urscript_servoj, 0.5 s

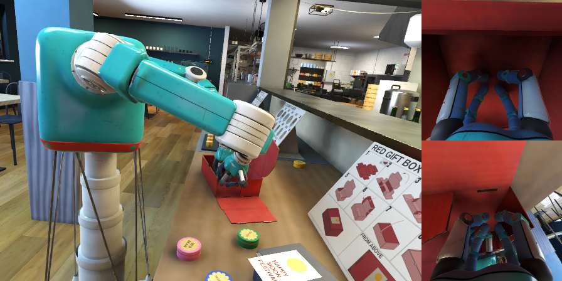R joints 63 43 -78 92 100 -55 -82, 415 -84 807, -18 49 -85, -62 61 49, 16, tips 0 -15 123, 15 0 123, 0 15 123, -15 0 123. L joints 85 17 -104 75 91 -59 -62, 456 38 771, 3 2 -100, 73 68 3, 24, tips 0 21 120, 16 0 119, 0 -17 119, -16 0 119. Torso joints 445. Base. Camera 87 -877 1180, 30 92 -26, 95 -29 10
servoj([1.0954, 0.7466, -1.3651, 1.6053, 1.7500, -0.9547, -1.4231]) # right
rq_move(222) # right
set_thumb([0.000, -0.015, 0.123]) # right
set_index([0.015, 0.000, 0.123]) # right
set_middle([0.000, 0.015, 0.123]) # right
set_ring([-0.015, 0.000, 0.123]) # right
servoj([1.4896, 0.3052, -1.8140, 1.3036, 1.5818, -1.0332, -1.0891]) # left
rq_move(207) # left
set_thumb([0.000, 0.021, 0.120]) # left
set_index([0.016, 0.000, 0.119]) # left
set_middle([0.000, -0.017, 0.119]) # left
set_ring([-0.016, 0.000, 0.119]) # left
set_torso([0.445])
set_base([0.000, 0.000, 0.0000])

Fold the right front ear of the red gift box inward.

servoj([1.1463, 0.9867, -1.3938, 1.9731, 1.3130, -0.8087, -1.0655]) # right
rq_move(186) # right
set_thumb([0.000, -0.022, 0.123]) # right
set_index([0.022, 0.000, 0.123]) # right
set_middle([0.000, 0.026, 0.123]) # right
set_ring([-0.022, 0.000, 0.123]) # right
servoj([1.4637, 0.2898, -1.8195, 1.2791, 1.5870, -1.0220, -1.1085]) # left
rq_move(178) # left
set_thumb([0.000, 0.026, 0.123]) # left
set_index([0.025, 0.000, 0.123]) # left
set_middle([0.000, -0.026, 0.123]) # left
set_ring([-0.026, 0.000, 0.123]) # left
